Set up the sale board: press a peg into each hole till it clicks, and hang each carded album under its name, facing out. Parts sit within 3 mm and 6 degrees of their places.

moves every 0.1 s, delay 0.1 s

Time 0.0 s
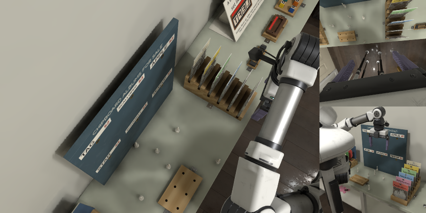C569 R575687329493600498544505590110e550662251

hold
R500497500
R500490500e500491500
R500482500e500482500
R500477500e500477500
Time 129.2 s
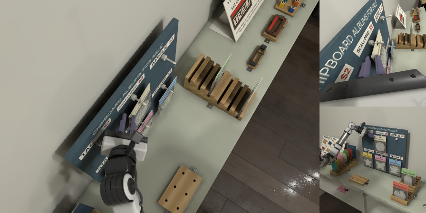C569 R484695320503545589597521486014e522732215

R497499500502498503500
R499499500501499502500
R500500500
hold
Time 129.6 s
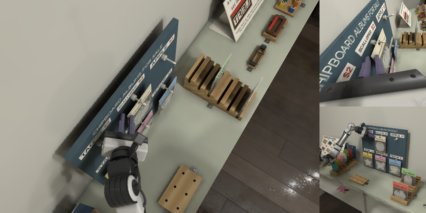C569 R483695320498543590596526490014e522733214

hold
hold
R496496495
R493492489
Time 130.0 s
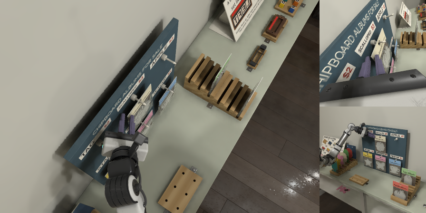C569 R482695319498543590596526490014e522733214

R494490484
R500490481
R517492481e502502485
R534497484499501499504e506508484
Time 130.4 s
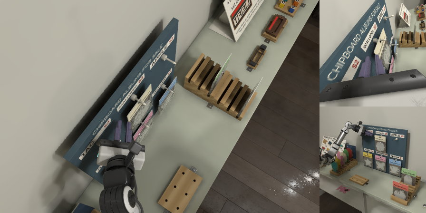C569 R482691312498543590596526490014e522731212

R543507495497503499500e507512492
R546516507496505498500e507514500
R546523515495507498500
R545524517495507498500
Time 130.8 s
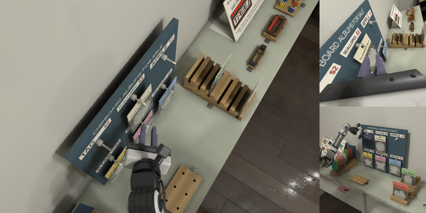C569 R500695312503547588596523485018e525736208

R545524518495507498500
R544524518495507497500e506511510
R544524518494506497500e505508510
R544524517494506498505e505509511
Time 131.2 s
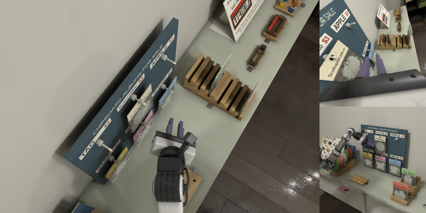C569 R522707320514554583594518472018e528743213

R544524517495507498500e505510513
R544524518495507498503e505509514
R544524518495506498500e506508515
R544523517495506498500e506508516
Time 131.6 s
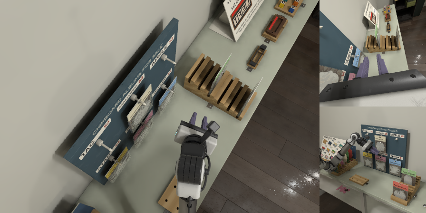C569 R539716327522559578592513463023e530746217

R544523517495506498500e506508517
R543524517495507498503e506507518
R543524517495507498500e507506519
R543523517495506498504e507506520
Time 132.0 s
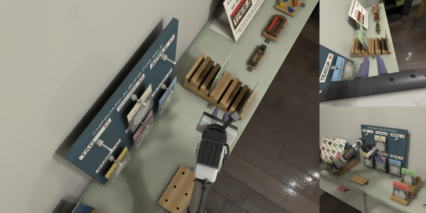C569 R558727335531564570588507454021e533749225

R543523517495506498500e508506520
R541524517495506498500e508506520
R536525517496505498500e509507517
R530525516498503499500e510508514
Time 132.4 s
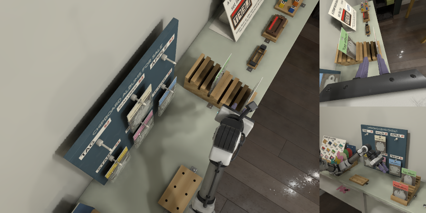C569 R578739343540568562584500445025e537753236

R520522514
R511518511
R505511507
R501504502499500500500
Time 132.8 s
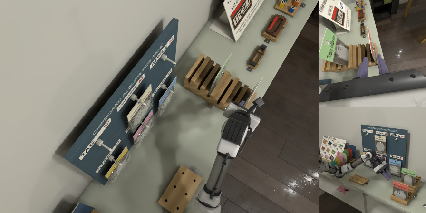C569 R584746348541568561583500444025e540755239

hold
hold
R502503504
R504508508501500499503
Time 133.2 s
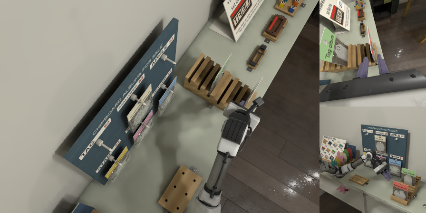C569 R584746348541569560583500444025e540755239

R506511511
R507511512
R506511511
R506509509500501500497
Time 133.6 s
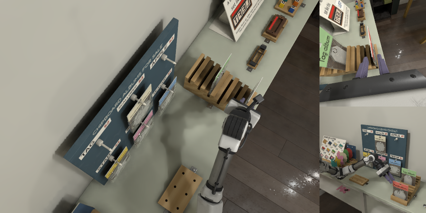C569 R587751353541568561583499444028e543757241

R503505505
hold
hold
R500500500500500500474
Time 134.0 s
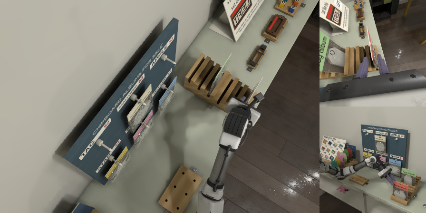C569 R588753355542568560582499443023e544757243

hold
hold
hold
R500497500e497497499
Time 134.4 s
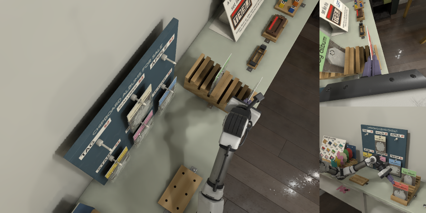C569 R588753355542568560582499443002e544757243

R500491500e495494502
R500485500e493492505
R500480500e492490507
R500479500e493489507
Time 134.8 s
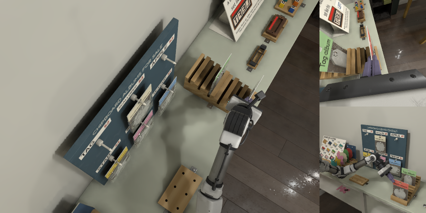C569 R588748355542568560582499443001e542755244

R500482500e494491506
R501489500e496494504
R500495500
R500499500501500500500
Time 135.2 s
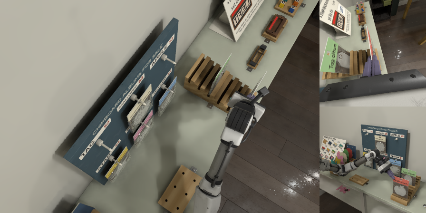C569 R588742355542568560582499443001e539751247

R500500500
hold
R498496497
R494490492
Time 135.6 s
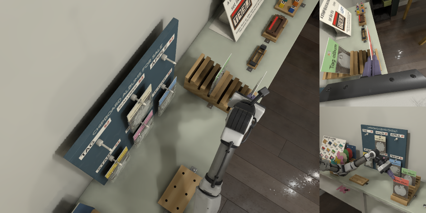C569 R588741354542568561582500443001e539751246

R489482485
R486474478e494496493
R481469476500499500500e495497494
R476467476e494495496
